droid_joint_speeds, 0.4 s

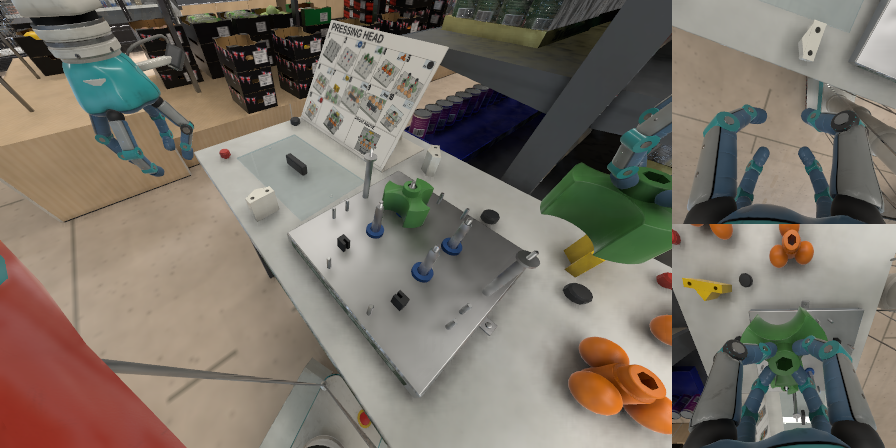R joints 65 38 -60 102 75 -97 -40, 429 -132 1081, -1 0 -100, -38 92 1, 26, tips 0 -19 121, 21 0 122, 0 20 122, -22 0 122. L joints 21 96 -49 132 -106 63 0, 270 421 1015, 1 0 -100, 67 -74 1, 54, tips 0 34 123, 33 0 123, 0 -34 123, -33 0 123. Torso joints 621. Base. Head 30 50. Camera 142 38 1211, 56 32 -77, 50 -87 0

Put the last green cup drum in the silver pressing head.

[0.00, 0.00, 0.00, 0.00, 0.00, 0.00, 0.01, 0.91, 0.000, 0.000, 0.000, 0.000, 0.000, 0.000, 0.000, 0.000, 0.000, 0.000, 0.000, 0.000, 0.01, -0.01, 0.00, -0.01, 0.00, 0.01, 0.00, 0.57, 0.000, 0.000, 0.000, 0.000, 0.000, 0.000, 0.000, 0.000, 0.000, 0.000, 0.000, 0.000, 0.000, 0.022, -0.012, 0.365, 0.00, 0.00]
